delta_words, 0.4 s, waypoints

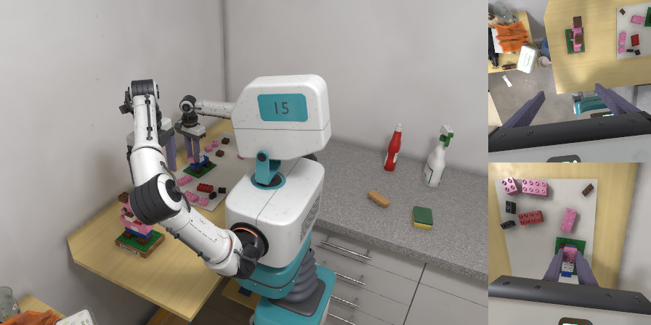R -229 918 1445, 1 100 -1, -81 1 59, 30. L -244 625 873, 0 100 0, 46 0 89, 128. Base. Camera 1004, 0 55 84, 100 0 0

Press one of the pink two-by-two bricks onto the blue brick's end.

R left 1 down 6 away 1 tipaway 0 close 10 L right 0 B500500500
